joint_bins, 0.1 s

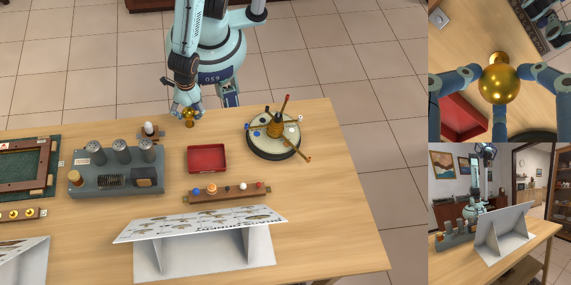R joints 29 13 139 12 20 -145, 252 -156 74, 0 0 -100, -25 97 0, 47, tips 0 -31 147, 27 16 147, -28 16 147. Torso joints 257. Base. Camera 1021 -271 1128, -51 14 -85, 26 96 0

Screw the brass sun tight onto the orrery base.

128 124 128 126 132 129 53 128 131 127 125 126 126 131 126 126 128 128 128 128
